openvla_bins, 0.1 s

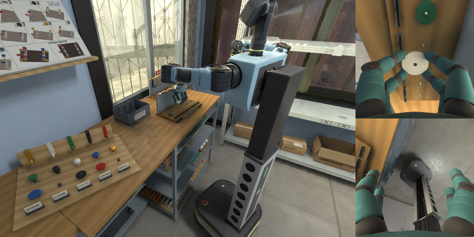R 403 -317 1308, 0 86 52, 100 2 -3, 112, tips 19 -66 131, 19 66 131, -19 66 131, -19 -66 131. L 15 -127 1295, -1 86 52, -79 -32 52, 28, tips 19 23 131, 19 -22 131, -19 -20 131, -19 21 131. Base. Camera 676, 0 -86 -52

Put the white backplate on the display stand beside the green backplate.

128 128 128 128 128 128 255 128 128 128 128 128 128 128 128 128 128 128 128 124 131 134 128 128 128 31 128 128 128 128 128 128 128 128 128 128 128 128 128 128 128
